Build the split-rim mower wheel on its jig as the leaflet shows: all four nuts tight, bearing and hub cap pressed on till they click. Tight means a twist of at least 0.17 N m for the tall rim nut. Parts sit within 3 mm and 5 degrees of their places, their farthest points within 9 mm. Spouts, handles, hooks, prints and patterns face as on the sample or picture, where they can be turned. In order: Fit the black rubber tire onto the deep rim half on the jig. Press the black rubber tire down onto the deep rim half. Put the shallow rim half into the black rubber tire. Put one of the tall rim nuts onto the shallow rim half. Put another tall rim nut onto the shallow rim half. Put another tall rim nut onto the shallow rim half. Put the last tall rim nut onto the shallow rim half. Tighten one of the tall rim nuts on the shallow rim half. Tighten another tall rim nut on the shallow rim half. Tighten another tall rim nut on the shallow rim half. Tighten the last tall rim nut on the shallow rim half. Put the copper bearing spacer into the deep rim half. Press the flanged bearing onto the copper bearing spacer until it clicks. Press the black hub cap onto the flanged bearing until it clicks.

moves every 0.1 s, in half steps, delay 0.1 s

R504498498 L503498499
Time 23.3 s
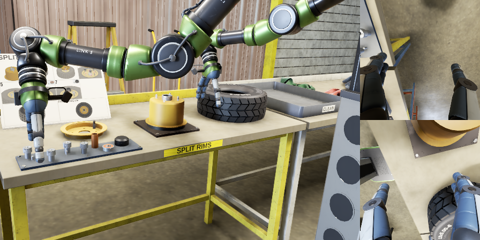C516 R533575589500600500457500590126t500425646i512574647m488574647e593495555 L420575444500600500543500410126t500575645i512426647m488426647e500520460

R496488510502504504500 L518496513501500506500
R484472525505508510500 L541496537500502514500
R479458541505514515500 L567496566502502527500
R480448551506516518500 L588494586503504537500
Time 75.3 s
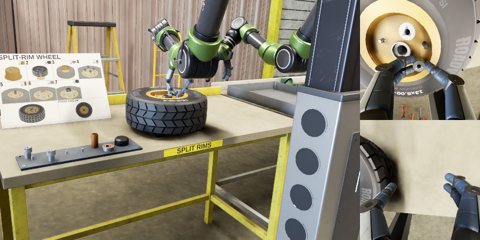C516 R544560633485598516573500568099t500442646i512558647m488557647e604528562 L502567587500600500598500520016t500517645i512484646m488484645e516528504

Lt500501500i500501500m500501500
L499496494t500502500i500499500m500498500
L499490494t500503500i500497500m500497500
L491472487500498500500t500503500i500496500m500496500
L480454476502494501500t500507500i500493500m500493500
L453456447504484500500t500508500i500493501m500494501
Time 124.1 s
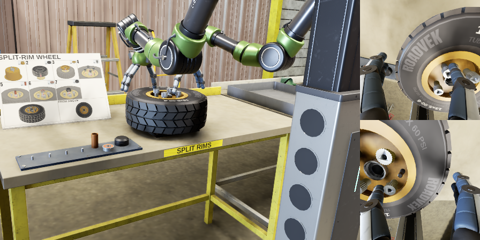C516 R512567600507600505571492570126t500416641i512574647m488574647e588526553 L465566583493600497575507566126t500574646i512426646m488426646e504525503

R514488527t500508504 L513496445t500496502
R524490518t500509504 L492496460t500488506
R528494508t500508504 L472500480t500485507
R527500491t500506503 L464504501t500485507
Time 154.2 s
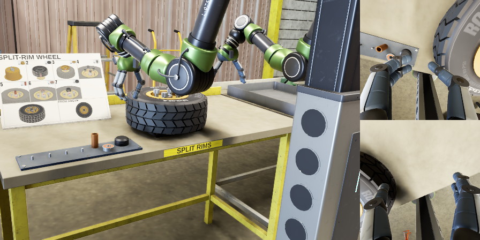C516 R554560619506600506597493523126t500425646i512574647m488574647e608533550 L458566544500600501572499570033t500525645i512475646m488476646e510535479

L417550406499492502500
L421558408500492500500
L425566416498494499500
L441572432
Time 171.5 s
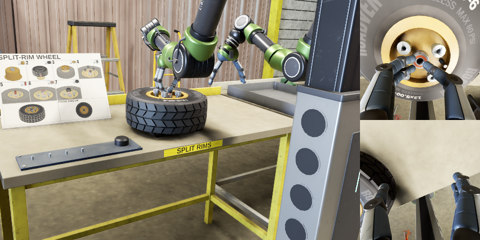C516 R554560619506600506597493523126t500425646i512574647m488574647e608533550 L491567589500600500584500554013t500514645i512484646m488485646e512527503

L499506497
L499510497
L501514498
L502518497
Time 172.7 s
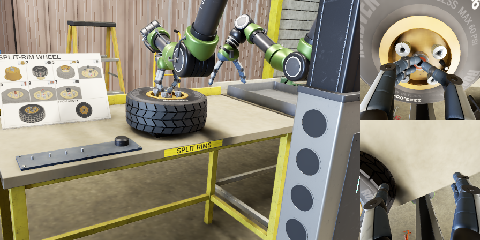C516 R554560619506600506597493523126t500425646i512574647m488574647e608533550 L491569590500600500584500554006t500511643i512492644m488485645e512527503

hold
L498502492t500502501i500495501m500501501
L495472485t500513502i500486502m500491502
L479444461t500524502i500476502m500480502
L462422432t500526501i500475501m500476501
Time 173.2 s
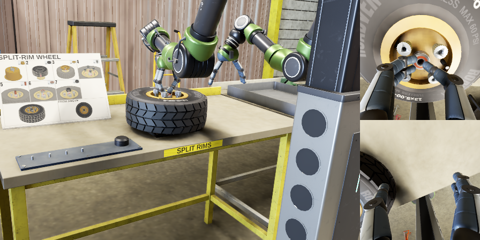C516 R554561619506600505597493523126t500425646i512574647m488574647e608533550 L490568589500600499584500554018t500518645i512483646m488482646e512527503

L447432401
L438456381t500509500
L431482377504498500500
L428504377506496501500
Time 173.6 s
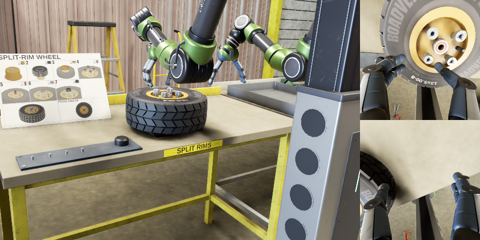C516 R554560619506600506597493523126t500425646i512574647m488574647e608534550 L482557573500600501584500554060t500539645i512462647m488462647e511530496

L427522379510492504500
L430534381510492506500
L434546383509492508500
L439558386505494508500
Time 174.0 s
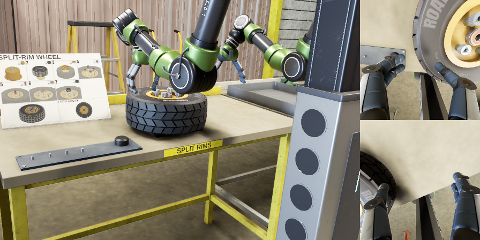C516 R554560619506600505597493523126t500425646i512574647m488574647e608533550 L470561554498600506582498557062t500540646i512461647m488461647e513534483

L442572393
L446586405495500504500
L453602421491506499500
L462614436488512497500
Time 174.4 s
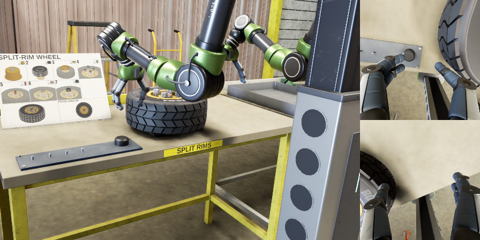C516 R554560619506600506597493523126t500425646i512574647m488574647e608533550 L460573537495600507581500559062t500540646i512461647m488461647e517537473

L474610455488514493500
L485596472490512494500
L495562485
L500532493
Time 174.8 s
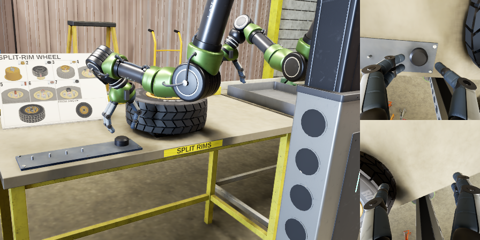C516 R554560619506600506597493523126t500425646i512574647m488574647e608533550 L456591529500600501585500553062t500540646i512461647m488461647e515537473

hold
L501502498500500500500
hold
hold
hold
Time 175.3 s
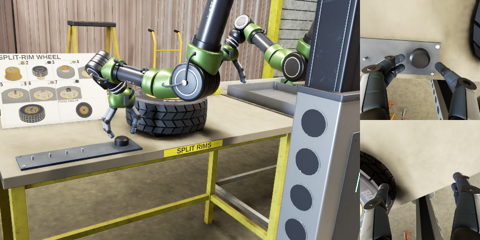C516 R554560619506600506597493523126t500425646i512574647m488574647e608533550 L456593529500600500585500552062t500540646i512461647m488461647e514536473

L502510501t500495500i500505500m500505500
L502522501
L502530501t500495500i500505500m500505500
L502528501t500495500i500505500m500505500
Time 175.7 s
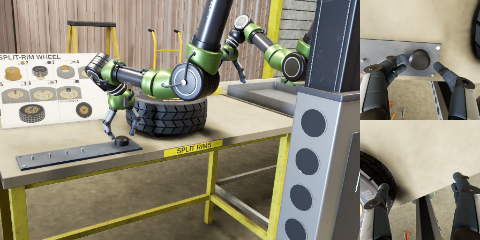C516 R554560619506600506597493523126t500425646i512574647m488574647e608533550 L456595529500600500585500552054t500536646i512465647m488465647e514536473

L500518500t500495500i500505500m500505500
Lt500495500i500505500m500505500
L501502498500500500500t500495500i500505500m500505500
Lt500499500i500505500m500501500
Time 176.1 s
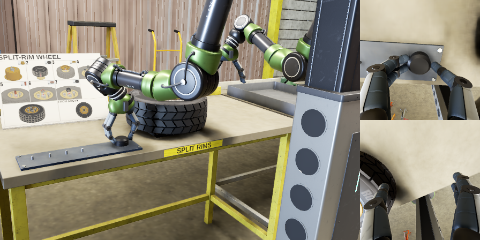C516 R554560619506600506597493523126t500425646i512574647m488574647e608533550 L456599529500600500585500552044t500531646i512471647m488469647e514536474

Lt500499500i500501500
Lt500486496i500509498m500510498
Lt500473490i500518494m500520494
Lt500466485i500526491m500528491
L501484498i500526491
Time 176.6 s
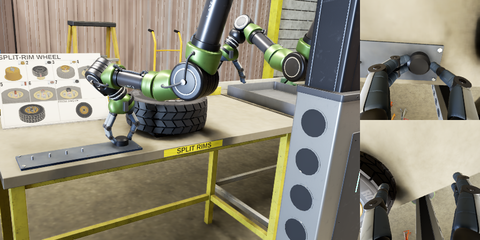C516 R554560619506600506597493523126t500425646i512574647m488574647e608533550 L456599529500600500585500552040t500528644i512472646m488470647e514536474

L503458499i500527490m500529490
L506424506503496502500t500469487
L513394513507490507500
L522378528511486509500
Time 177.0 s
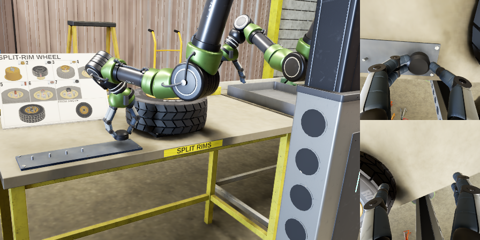C516 R554560619506600506597493523126t500425646i512574647m488574647e608533550 L456591530499600501585500553039t500527644i512472646m488470647e514536473

L532374546514486508500
L544384565511490505500
L552396582507496500500
L560412596502500497500
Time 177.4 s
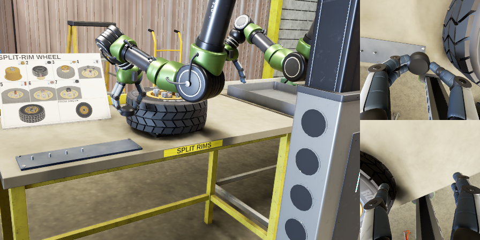C516 R554560619506600506597493523126t500425646i512574647m488574647e608533550 L461572538494600507581500559039t500527644i512472646m488470647e517537473

L565428607497504493500
L570444614493508493500
L572458618488512493500
L576470620488510493500
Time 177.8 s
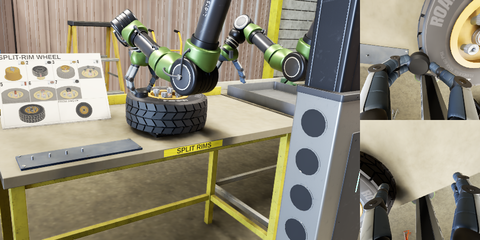C516 R554560619506600506597493523126t500425646i512574647m488574647e608533550 L471560556497600505582499557039t500527644i512472646m488470647e513535481

L577482621492508495500
L576498620
L575514618500500500500
L564530601
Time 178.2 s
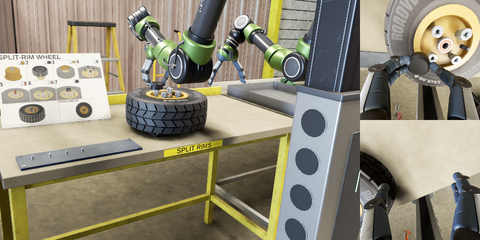C516 R554560619506600506597493523126t500425646i512574647m488574647e608533550 L483558576500600499585500553039t500527644i512472646m488470647e510530495

L549544576
L531544545
L515530521
hold
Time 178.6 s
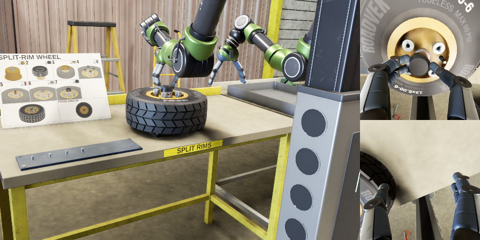C516 R554560619506600506597493523126t500425646i512574647m488574647e608533550 L491564589500600499584501554039t500527644i512472646m488470646e512527503

hold
hold
hold
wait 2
L499498497
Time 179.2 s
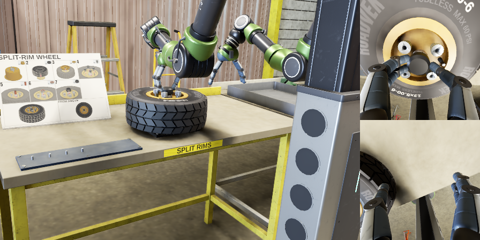C516 R554560619506600506597493523126t500425646i512574647m488574647e608533550 L491565590500600500584500554039t500527644i512472646m488470646e512527503

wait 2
L500506500
L501512503
L501516503
L499516502
L497518501
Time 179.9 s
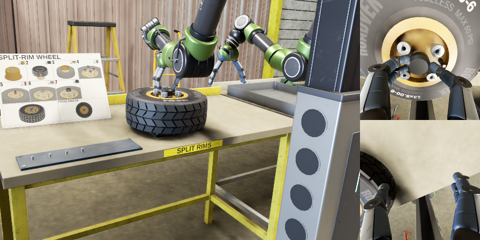C516 R554560619506600506597493523126t500425646i512574647m488574647e608533550 L491567590500600500584500554039t500527644i512472646m488470646e512527503

L497520501
L498520499
L498520499
L498522499
